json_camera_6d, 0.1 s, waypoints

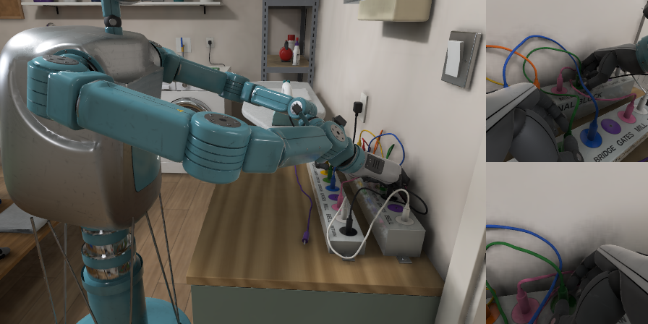R 334 53 853, 35 46 82, 86 17 -47, 8, tips 18 30 107, 18 64 108, 6 43 74. L 232 26 949, -21 90 -38, -95 -10 29, 2, tips 18 -33 107, 19 -57 108, 6 -44 74. Base. Camera 436, 0 -93 -37
{"right": {"position": [0.334, 0.053, 0.853], "rotation": [0.358, -0.872, 0.333, 0.864, 0.174, -0.473], "gripper": 0.008, "thumb": [0.018, 0.030, 0.107], "index": [0.018, 0.064, 0.108], "middle": [0.006, 0.043, 0.074]}, "left": {"position": [0.232, 0.026, 0.949], "rotation": [-0.221, -0.423, -0.879, -0.953, -0.099, 0.287], "gripper": 0.002, "thumb": [0.018, -0.033, 0.107], "index": [0.019, -0.057, 0.108], "middle": [0.006, -0.044, 0.074]}, "base": [0.000, 0.000, 0.000]}

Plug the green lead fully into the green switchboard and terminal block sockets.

{"right": {"position": [0.334, 0.055, 0.853], "rotation": [0.358, -0.873, 0.332, 0.864, 0.175, -0.472], "gripper": 0.008, "thumb": [0.018, 0.030, 0.107], "index": [0.018, 0.063, 0.108], "middle": [0.006, 0.044, 0.074]}, "left": {"position": [0.232, 0.026, 0.949], "rotation": [-0.223, -0.421, -0.879, -0.952, -0.101, 0.290], "gripper": 0.000, "thumb": [0.019, -0.045, 0.100], "index": [0.021, -0.046, 0.100], "middle": [0.006, -0.044, 0.072]}, "base": [0.000, 0.000, 0.000]}
